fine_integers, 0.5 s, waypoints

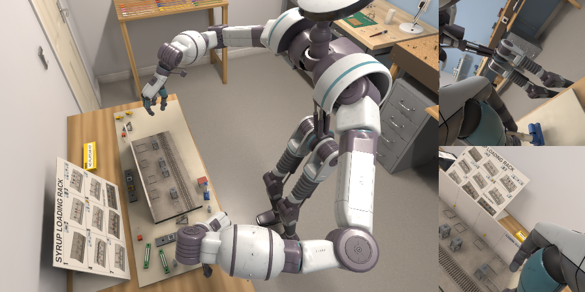R 639 -263 1083, 0 0 -100, 94 34 0, 18, tips 21 31 153, 23 85 155, 9 55 93. L 563 313 976, 9 -50 -86, 94 33 -10, 0, tips 20 -42 154, 24 -69 156, 9 -54 81. Base. Camera 686 809 1958, -21 -64 -74, -95 31 -1
63912,-26265,108311,18041,25670,47,1798,2146,3122,15340,2293,8465,15452,873,5454,9299,56298,31272,97571,15389,22441,-5251,0,2043,-4221,15353,2433,-6930,15555,874,-5383,8126,0,0,0

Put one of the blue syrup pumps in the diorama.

63901,-26271,108314,18041,25670,48,1786,2172,3120,15338,2279,8532,15447,875,5461,9275,58983,26993,102815,12107,23532,-4500,0,2343,-5021,15153,2537,-6138,15317,871,-5483,7888,-14,9,-1
